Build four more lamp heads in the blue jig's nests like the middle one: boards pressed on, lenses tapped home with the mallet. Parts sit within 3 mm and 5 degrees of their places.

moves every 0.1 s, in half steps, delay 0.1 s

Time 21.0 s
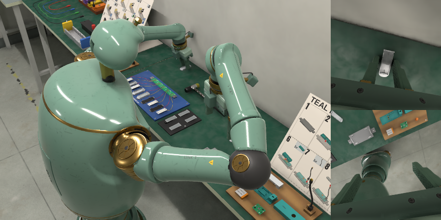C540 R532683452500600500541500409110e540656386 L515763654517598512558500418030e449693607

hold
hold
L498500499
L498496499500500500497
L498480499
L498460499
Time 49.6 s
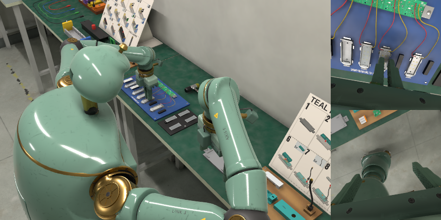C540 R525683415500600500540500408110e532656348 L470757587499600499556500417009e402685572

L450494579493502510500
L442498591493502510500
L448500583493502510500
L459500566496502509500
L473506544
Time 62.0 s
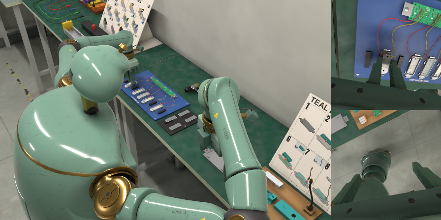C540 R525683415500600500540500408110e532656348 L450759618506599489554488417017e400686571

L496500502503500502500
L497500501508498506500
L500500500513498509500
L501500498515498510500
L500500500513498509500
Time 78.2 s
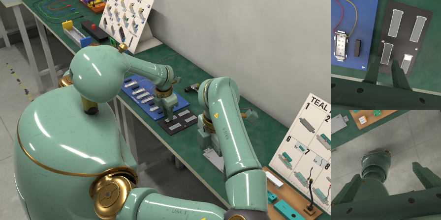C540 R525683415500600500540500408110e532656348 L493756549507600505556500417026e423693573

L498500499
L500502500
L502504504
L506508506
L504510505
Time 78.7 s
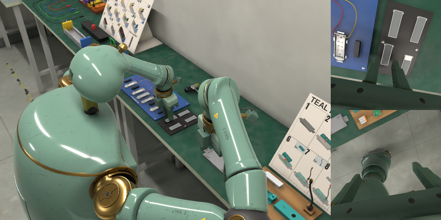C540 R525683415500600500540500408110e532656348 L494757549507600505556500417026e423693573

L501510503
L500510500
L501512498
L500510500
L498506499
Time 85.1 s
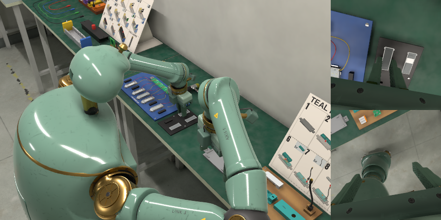C540 R525683415500600500540500408110e532656348 L508761558507600505556500417017e434696571

L491470506
L470464521
L442468541499500502500
L414482558497500505500
L396494570496500507500
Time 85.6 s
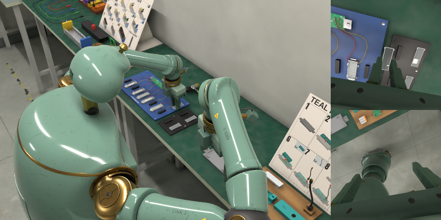C540 R525683415500600500540500408110e532656348 L497754566506600504556500417017e422692573

L388500575496500507500
L391500574496500507500
L405504564497500505500
L426510550498500503500
L456520531
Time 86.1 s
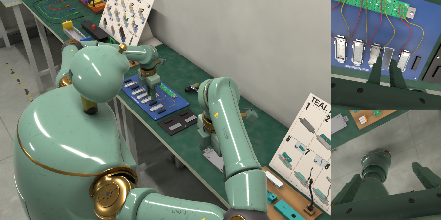C540 R525683415500600500540500408110e532656348 L471755583502600500556499417017e401686571

L481524514
L495518504
hold
hold
L498498499
hold
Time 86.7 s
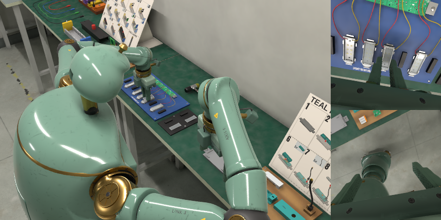C540 R525683415500600500540500408110e532656348 L469758585501600500556500417017e399686571

L497502498498498499500
L497504498497498498500
L497506498
L498506499
hold
hold
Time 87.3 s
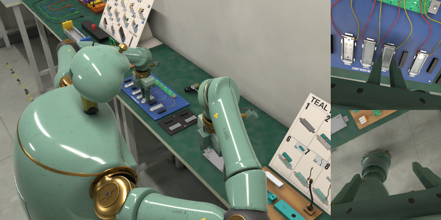C540 R525683415500600500540500408110e532656348 L468760585502600499556498417017e399686571

L500500500
L500500500500500500504
hold
L499498497500500500503
L499494497
L500490500
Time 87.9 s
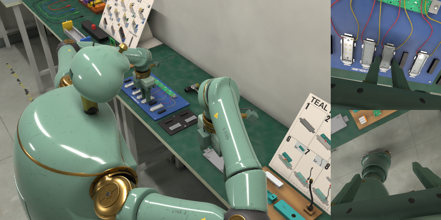C540 R525683415500600500540500408110e532656348 L469760584502600499556498417025e399686571

L501482498
L504476491
L517476468
L533482443
L550490418502500497500
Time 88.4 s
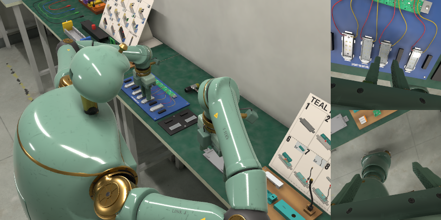C540 R525683415500600500540500408110e532656348 L471755580502600499556498417025e400686571

L560498403505500496500
L562500395505502496500
L564498393e574518508
L561498397502500497500e583512505
L558498402503500495500e585516499
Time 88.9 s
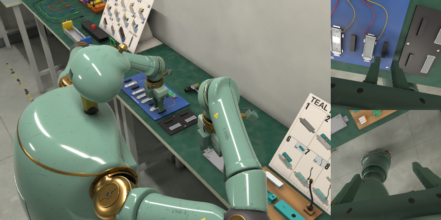C540 R525683415500600500540500408110e532656348 L487754555505600503556499417025e418691573

L550500413
L538502432501502498500
L523510458501500498500
L512516479
L503512492
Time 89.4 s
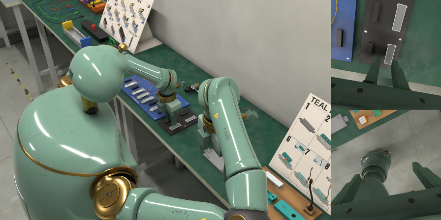C540 R525683415500600500540500408110e532656348 L497755538507600505556500417025e431694572

hold
hold
L500498500
hold
L503502502
L505508503
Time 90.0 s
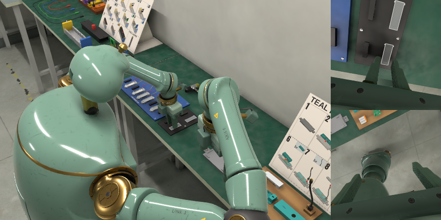C540 R525683415500600500540500408110e532656348 L498757537507600505556500417025e432695572

L503510502
L502510501
L500510500
L498510499
L498508499
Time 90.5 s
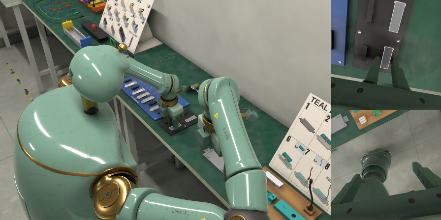C540 R525683415500600500540500408110e532656348 L498760537507600505556500417025e433697571

L500506500
hold
L500500500500500500490
hold
hold
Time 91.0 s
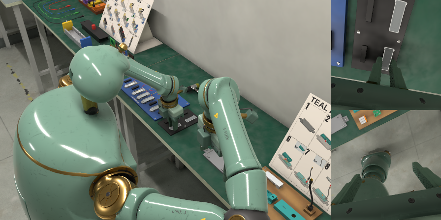C540 R525683415500600500540500408110e532656348 L498761537507600505556500417017e433697571

hold
L497496501
L497484501
L493470507
L479466532
L462470561499500502500
L443482589
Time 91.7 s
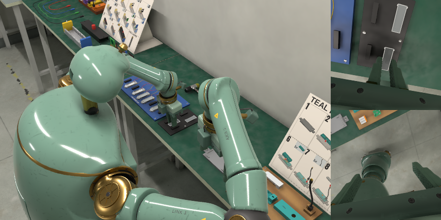C540 R525683415500600500540500408110e532656348 L496755542507600505556500417017e426693573

L432494606498500503500
L427500614497500505500
L427500617
L427500614499500504500
L427500614499500504500
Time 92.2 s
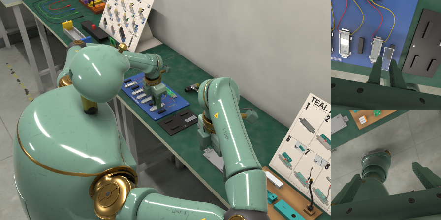C540 R525683415500600500540500408110e532656348 L478754570505600502556499417017e402687572

L428498616498500506500
L430500609
L440504594
L453510574499500502500
L470518545
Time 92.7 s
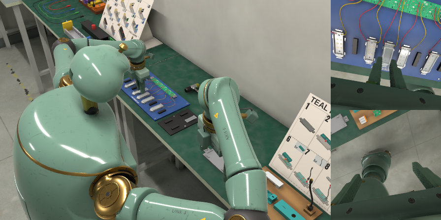C540 R525683415500600500540500408110e532656348 L460754597501600500556500417017e395684570

L487524520502500501500
L497518505
hold
hold
hold
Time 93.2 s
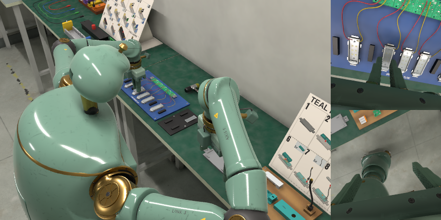C540 R525683415500600500540500408110e532656348 L457758602501600500556500417017e395684570

L499502497502500501500
L499504497501502503500
L499506497501502503500
L500504500
L500502500
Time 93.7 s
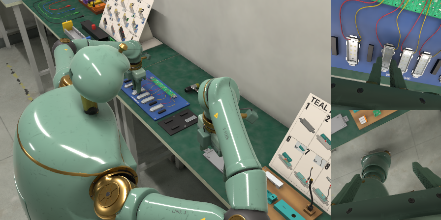C540 R525683415500600500540500408110e532656348 L457759601499600501555501417017e396685570

L500502500
hold
L498500499500500500504
hold
L500498500500500500504
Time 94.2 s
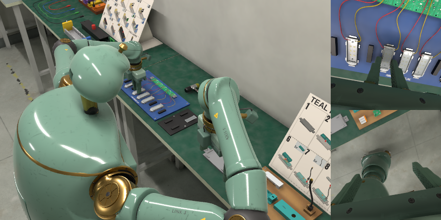C540 R525683415500600500540500408110e532656348 L457760601499600501555501416021e396685570

L500494500
L501490498
L502480497
L509472489
L531476468
